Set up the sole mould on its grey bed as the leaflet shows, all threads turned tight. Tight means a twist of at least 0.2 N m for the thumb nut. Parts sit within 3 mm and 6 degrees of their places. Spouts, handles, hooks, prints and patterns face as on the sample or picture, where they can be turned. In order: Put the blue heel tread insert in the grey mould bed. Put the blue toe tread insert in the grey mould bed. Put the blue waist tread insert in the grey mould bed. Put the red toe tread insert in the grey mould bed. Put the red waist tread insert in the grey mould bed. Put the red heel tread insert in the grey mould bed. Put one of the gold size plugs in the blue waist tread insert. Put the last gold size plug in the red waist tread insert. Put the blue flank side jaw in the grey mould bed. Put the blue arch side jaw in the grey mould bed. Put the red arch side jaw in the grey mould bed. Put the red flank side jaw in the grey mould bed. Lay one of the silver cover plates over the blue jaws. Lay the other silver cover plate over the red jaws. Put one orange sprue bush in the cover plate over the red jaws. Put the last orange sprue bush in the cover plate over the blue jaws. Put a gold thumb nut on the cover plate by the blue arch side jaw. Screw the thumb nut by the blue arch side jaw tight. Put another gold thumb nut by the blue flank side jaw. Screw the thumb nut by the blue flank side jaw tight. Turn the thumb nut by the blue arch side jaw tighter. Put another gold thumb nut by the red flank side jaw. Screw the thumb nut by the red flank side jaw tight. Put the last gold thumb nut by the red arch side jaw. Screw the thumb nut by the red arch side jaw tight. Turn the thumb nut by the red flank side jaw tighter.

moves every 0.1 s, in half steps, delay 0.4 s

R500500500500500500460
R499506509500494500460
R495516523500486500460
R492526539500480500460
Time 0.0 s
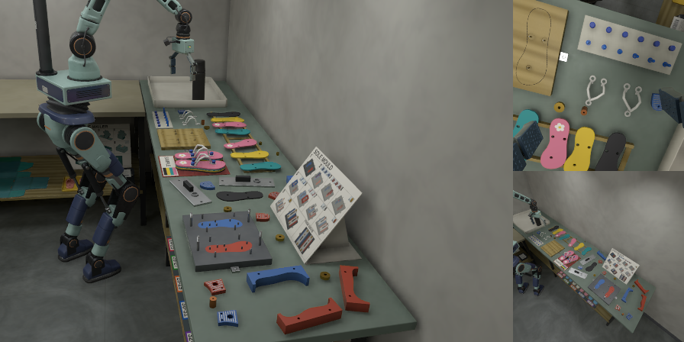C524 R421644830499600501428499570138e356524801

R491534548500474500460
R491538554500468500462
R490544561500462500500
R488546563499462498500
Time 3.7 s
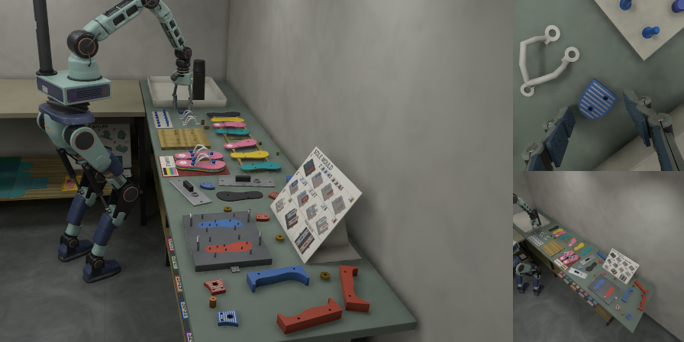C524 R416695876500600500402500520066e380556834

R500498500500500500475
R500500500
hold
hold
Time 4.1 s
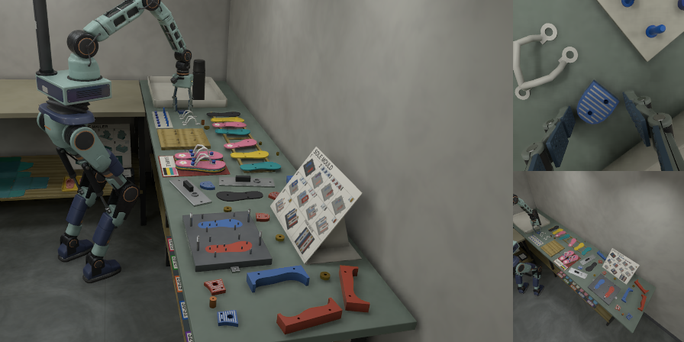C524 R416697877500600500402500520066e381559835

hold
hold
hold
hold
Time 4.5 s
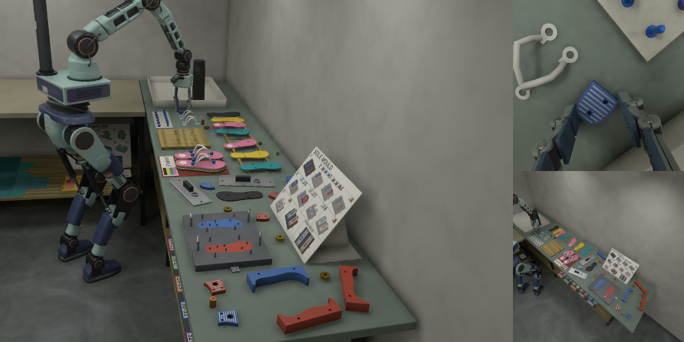C524 R416697877500600500402500520051e381558835

R500480500
R500458500
R500440500
R497434499
R500436500500502500500
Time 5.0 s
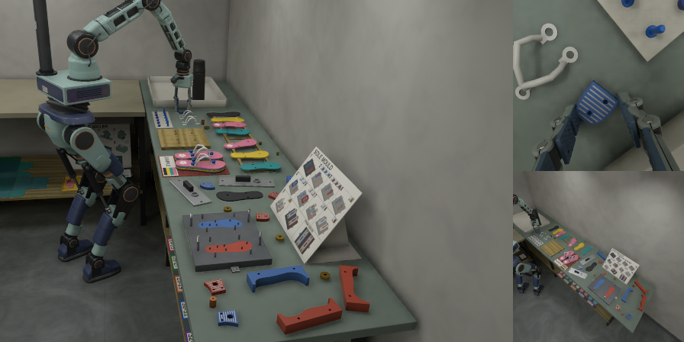C524 R416697877500600500402500520050e381558835

R502446499500504500500
R500462500498508501500
R500480500498514501500
R501494502500520500500
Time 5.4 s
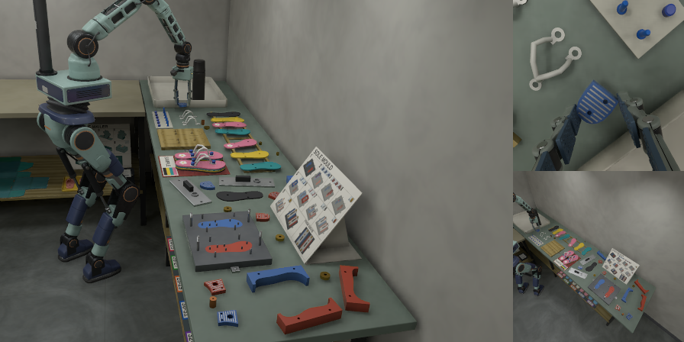C524 R416686876500600500402500520050e377551831

R503498501502522499500
R500498500500518500500
R500498500500512500500
R500500500500506500500
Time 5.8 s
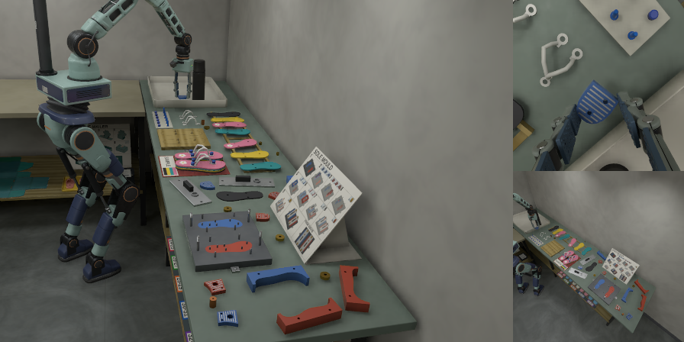C524 R416677876500600500403500526050e374546829

hold
hold
hold
B500499500
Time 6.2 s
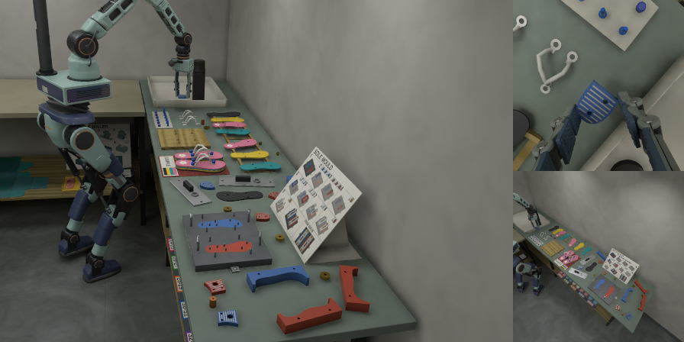C524 R416677877500600500408500539050e373546830

B499497499
B497493497
B495489495
B494486493
B493483492
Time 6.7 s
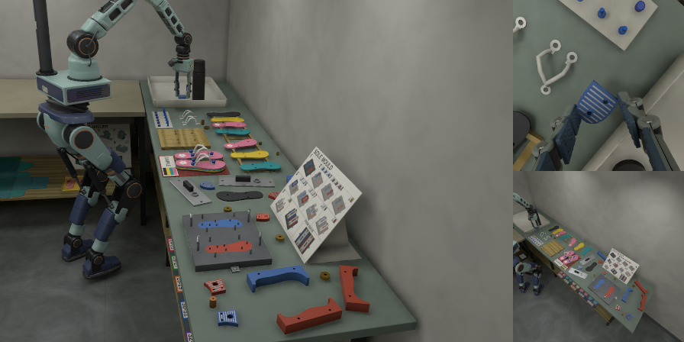C524 R416677876500600500408500539050e373546830

B492479491
B491476490
B489473488
B488471487
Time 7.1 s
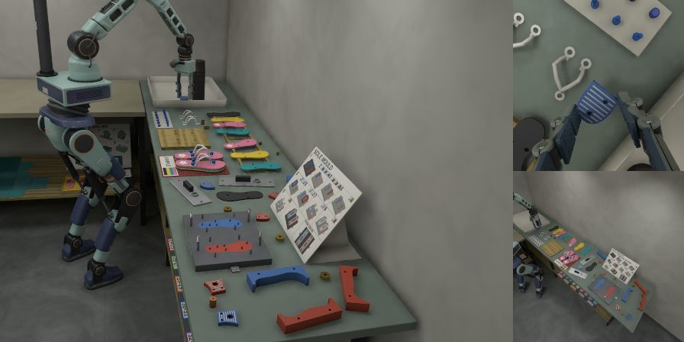C524 R419677870500600500409500541050e375546825

R500498500 B487468486
B486466485
B486465484
B485464484
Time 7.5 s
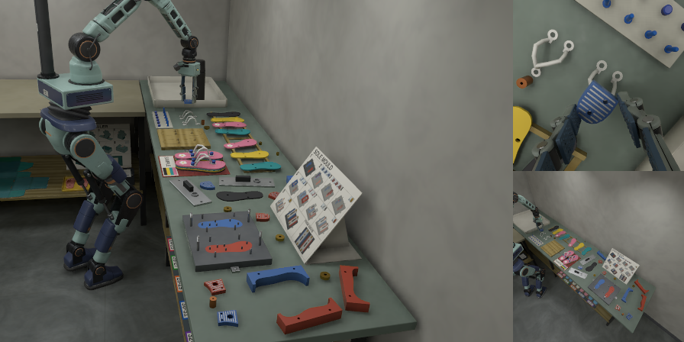C524 R427677856500600500410500544050e381546813

B485463484
B484462483
B484461482
B484461483
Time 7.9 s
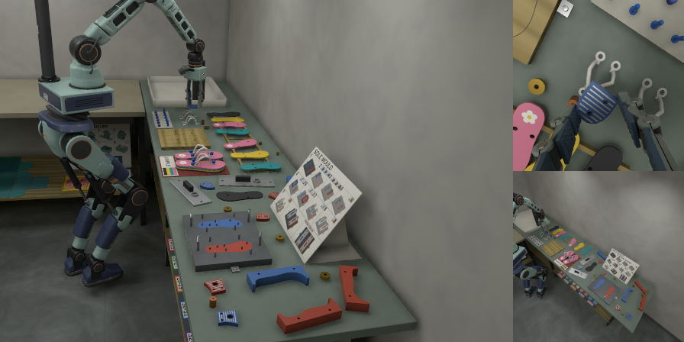C524 R437677835500600500412500548050e389546795

B484461483
B485463484
B485464484
B485465484
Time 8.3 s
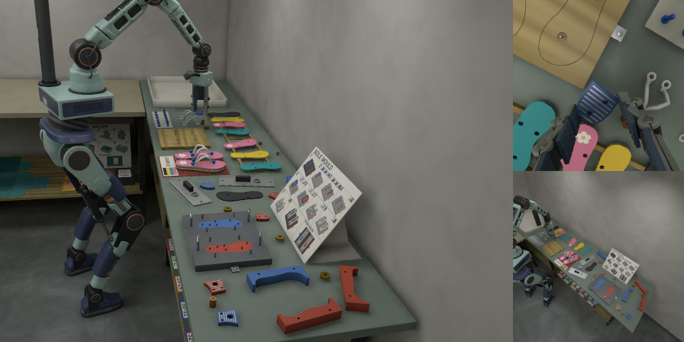C524 R446677812500600500415500553050e396546775

B486467485
B488469486
B489471487
B489474488
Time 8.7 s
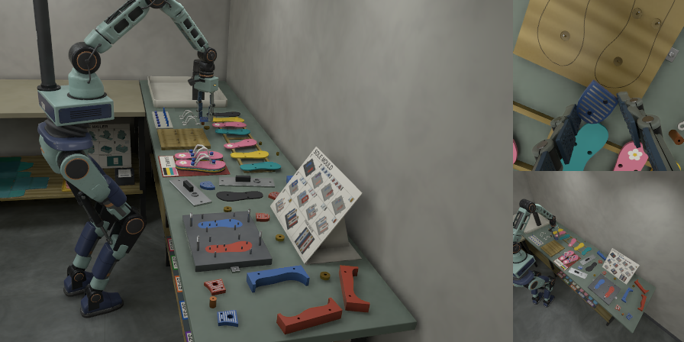C524 R454677789500600500418500557050e402546755

B490476490
B492480491
B493483492
B494486494
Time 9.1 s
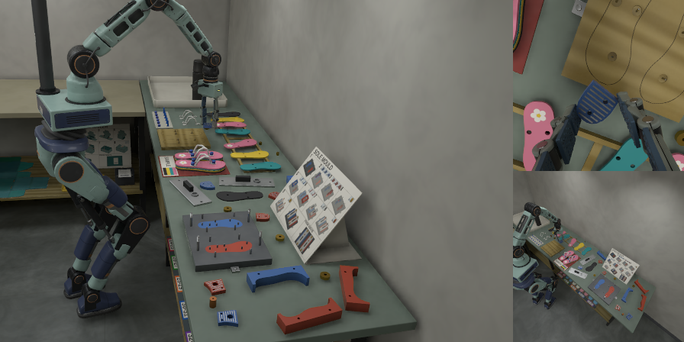C524 R460677770500600500420500560050e407546737

B496489496
B497493497
hold
B500498499
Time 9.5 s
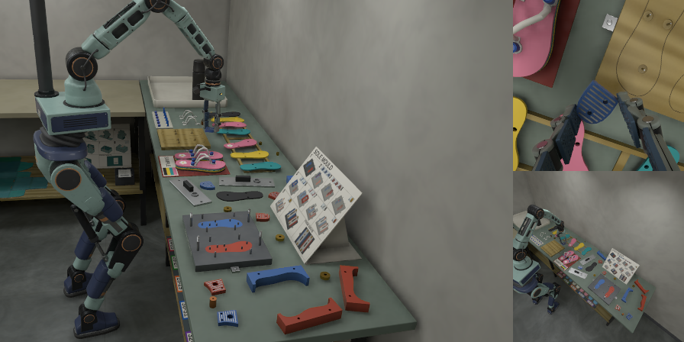C524 R463677758500600500422500562050e410546725

B500496498
B499493497
B499489496
B498485494
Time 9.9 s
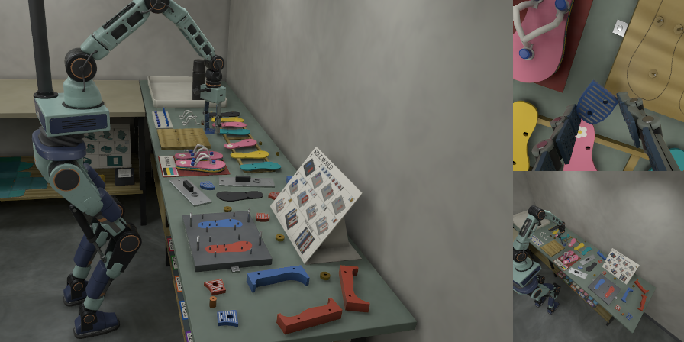C524 R464677754500600500422500563050e410546721

R502500499500502500500 B498482493
B498480492
B497477490
B497474489
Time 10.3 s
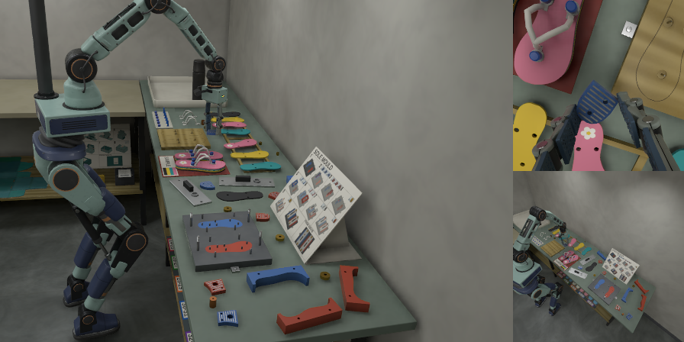C524 R466677750500600500423500564050e412546718

B497472488
B496470487
B496468487
B496466486
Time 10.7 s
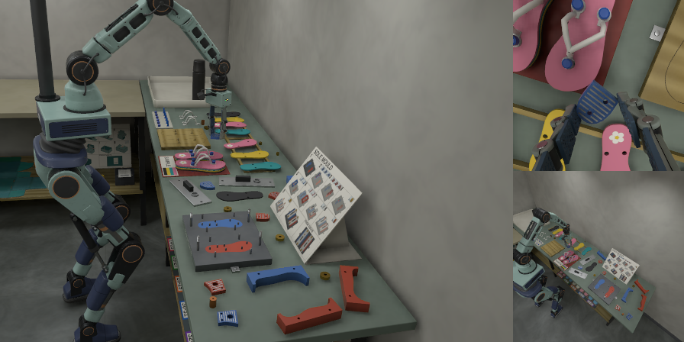C524 R472677738500600500425500566050e416546708

B496463485
B495462484
B495463485
B495462484
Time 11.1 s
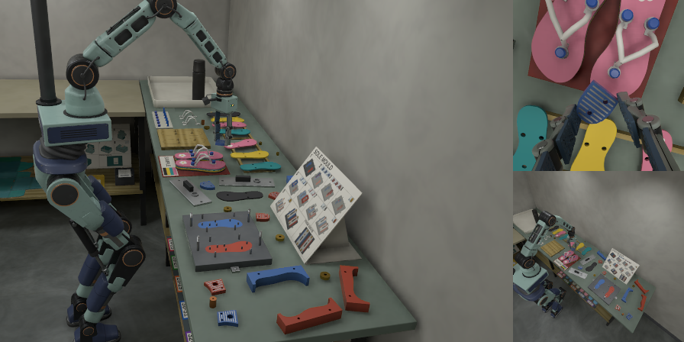C524 R478677720500600500428500569050e422546693

B496462484
B495461484
B495461484
B495462484
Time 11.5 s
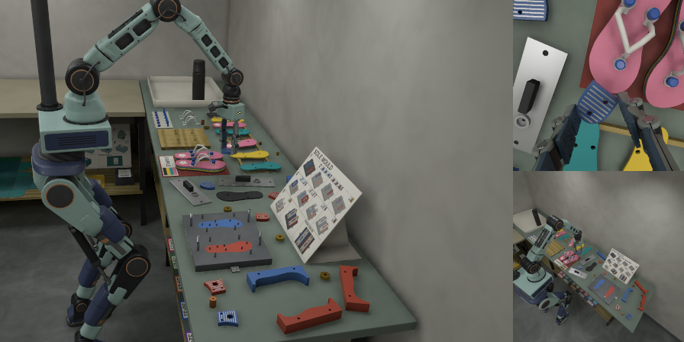C524 R486677698500600500431500573050e428546674

B496463485
B496465486
B496466486
B496468486
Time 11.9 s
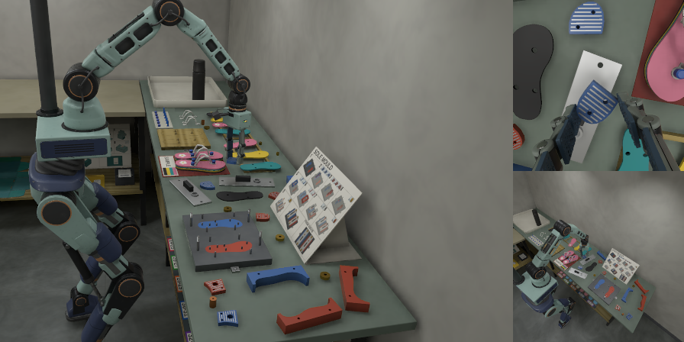C524 R493677675500600500435500576050e433546654

B496470487
B497472488
B497475490
B497477491
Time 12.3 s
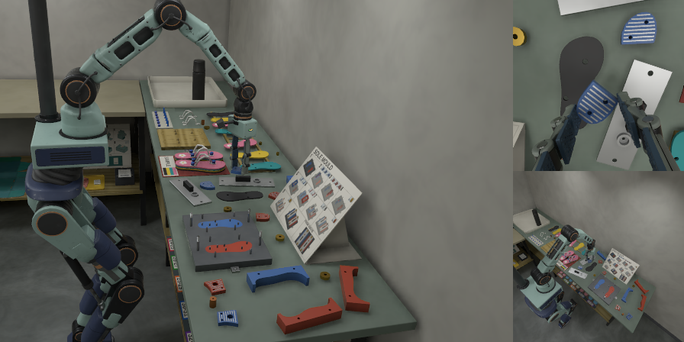C524 R498677654500600500438500579050e438546636

B498480492
B498483493
B498487494
B499490496
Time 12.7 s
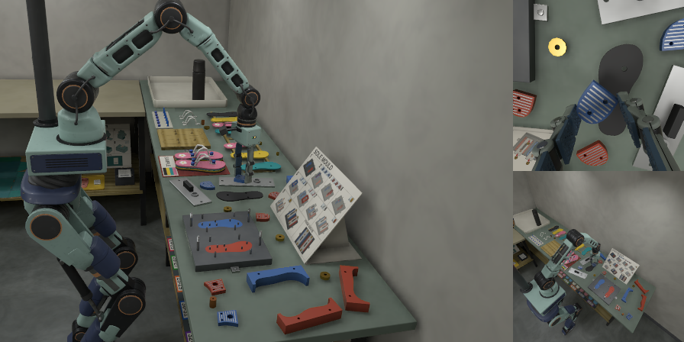C524 R501677638500600500441500581050e441546621

B500494497
hold
hold
hold
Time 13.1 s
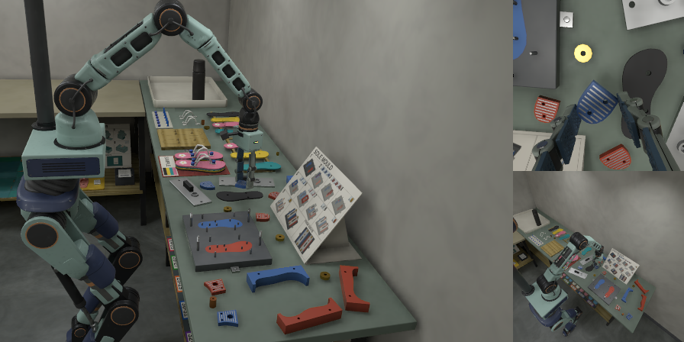C524 R503677628500600500443500582050e442546611

hold
hold
R495494493500512500500
R490490484500526500500
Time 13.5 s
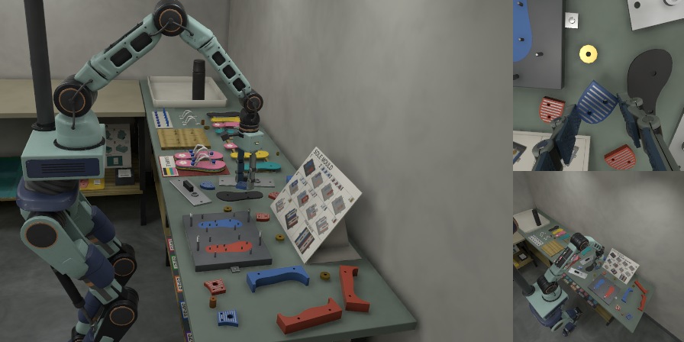C524 R503677627500600500443500582050e442546610

R486492477500536500500
R482498472500544500500
R481500471500550500500
R478500467500554500500
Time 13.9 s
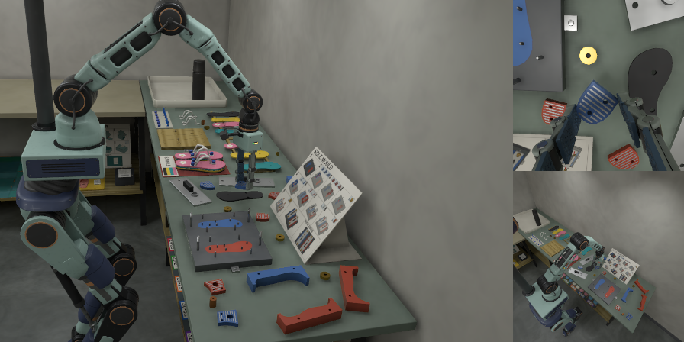C524 R503676626500600500448500586050e442545610

R477500466500556500500
R477498466500556500500
R477498466500554500500
R477500466500554500500
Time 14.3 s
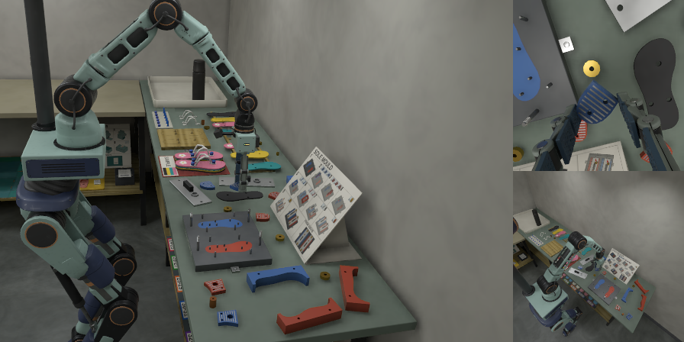C524 R499675620500600500480500598050e439542610

R477500466500556500500
R477498466500558500500
R477498466499556503500
R479500465499556503500
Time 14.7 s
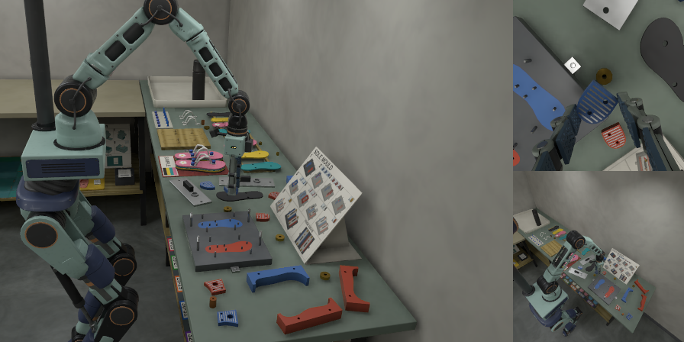C524 R494675612500600500522500598050e436540610

R479500465500554500500
R477498466499554498500
R477498466500556500500
R478500467500556500500
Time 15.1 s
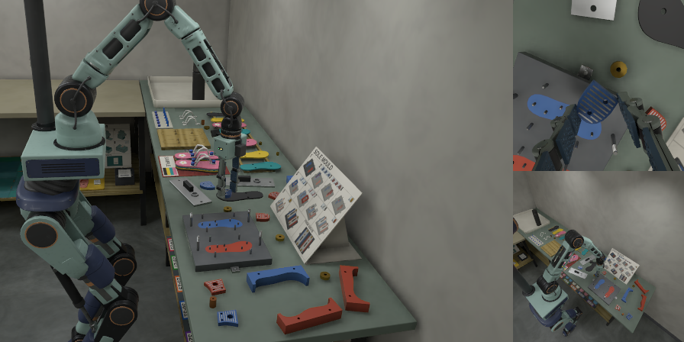C524 R489675605499600500561501579050e434538610

R479500465500556500500
R477500466500556500500
R477500466500554500500
R477500466498554501500
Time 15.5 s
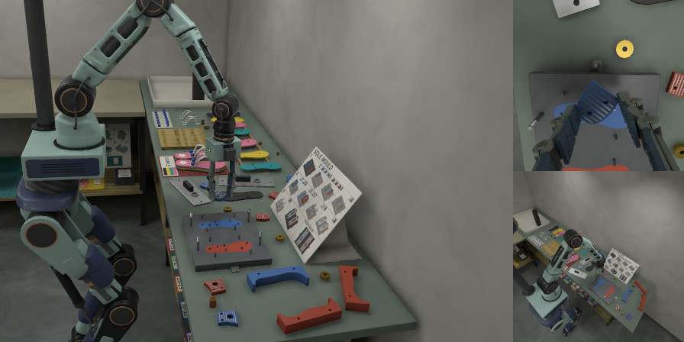C524 R484675597500600500588500547050e432536610

R480498467498552501500
R482498472500546500500
R483500476500540500500
R486504479500532500500
